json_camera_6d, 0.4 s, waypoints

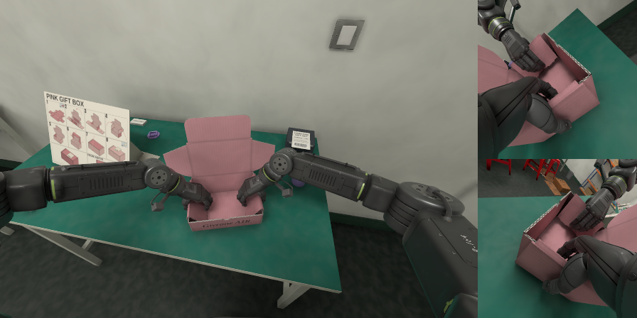R 49 149 644, 8 69 71, -99 12 0, 45, tips 13 10 104, 18 67 105, 3 68 105, -11 66 102, -23 65 92. L -140 165 627, -9 71 70, -98 5 -17, 45, tips 13 -13 105, 17 -69 106, 4 -70 106, -10 -68 102, -23 -67 92. Base. Camera 603, 0 -70 -71
{"right": {"position": [0.049, 0.149, 0.644], "rotation": [0.087, 0.709, -0.699, -0.993, 0.121, -0.001], "gripper": 0.045, "thumb": [0.013, 0.010, 0.104], "index": [0.018, 0.067, 0.105], "middle": [0.003, 0.068, 0.105], "ring": [-0.011, 0.066, 0.102], "little": [-0.023, 0.065, 0.092]}, "left": {"position": [-0.140, 0.165, 0.627], "rotation": [0.160, 0.706, -0.690, -0.983, 0.053, -0.174], "gripper": 0.045, "thumb": [0.013, -0.013, 0.105], "index": [0.017, -0.069, 0.106], "middle": [0.004, -0.070, 0.106], "ring": [-0.010, -0.068, 0.102], "little": [-0.023, -0.067, 0.092]}, "base": [0.000, 0.000, 0.000]}

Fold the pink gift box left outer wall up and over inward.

{"right": {"position": [0.056, 0.150, 0.647], "rotation": [0.103, 0.705, -0.702, -0.994, 0.104, -0.041], "gripper": 0.023, "thumb": [0.013, 0.018, 0.104], "index": [0.018, 0.059, 0.105], "middle": [0.003, 0.062, 0.105], "ring": [-0.011, 0.064, 0.101], "little": [-0.023, 0.062, 0.092]}, "left": {"position": [-0.148, 0.168, 0.629], "rotation": [0.135, 0.706, -0.695, -0.990, 0.063, -0.128], "gripper": 0.034, "thumb": [0.012, -0.018, 0.104], "index": [0.017, -0.061, 0.105], "middle": [0.004, -0.065, 0.105], "ring": [-0.010, -0.067, 0.102], "little": [-0.023, -0.063, 0.092]}, "base": [0.000, 0.000, 0.000]}
